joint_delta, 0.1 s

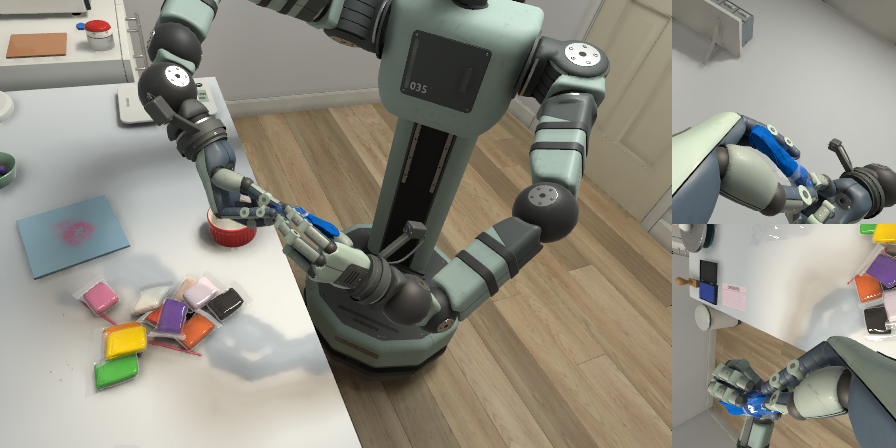R joints 123 39 42 83 -2 -44 71, 597 -99 237, -1 100 0, 39 1 -92, 0, tips 9 32 105, 20 38 104, 5 43 107, -8 36 47. L joints 74 9 65 47 -69 -15 -2, 598 -72 245, -20 -94 28, -82 0 -57, 27, tips 12 -13 105, 20 -53 106, 5 -54 106, -8 -34 55. Torso joints 609. Camera 950 95 623, -68 -21 -70, -40 91 11

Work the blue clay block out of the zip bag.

Rt509540476i493485491m497479486r500500500 L500499500500500500500473t504462486i497515493m500514492r500500498
